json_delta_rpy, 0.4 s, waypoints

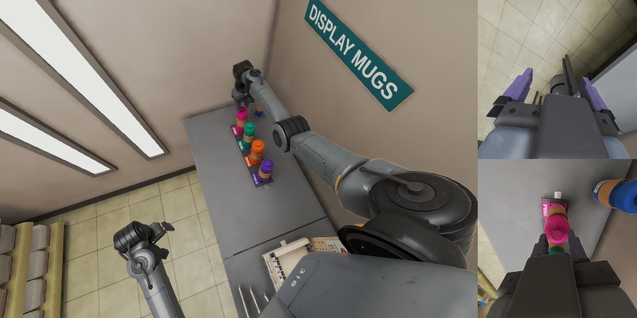R 625 -504 1026, 0 0 -100, -20 -98 0, 41. L 432 167 969, 0 0 -100, 0 -100 0, 94. Base. Head -46 65. Camera 202 -43 1737, 29 -30 -91, -72 -70 0

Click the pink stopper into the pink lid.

{"right": {"position": {"x": 0.1, "y": -0.1, "z": 0.0}, "rotation": {"roll": -0.2, "pitch": -0.2, "yaw": 0.0}, "grip": 0.01}, "left": {"position": {"x": 0.4, "y": 0.6, "z": -0.1}}, "base": {"forward": -0.2, "left": 0.2, "turn_left": 0.0}, "head": {"pan": 0.1, "tilt": -0.1}}
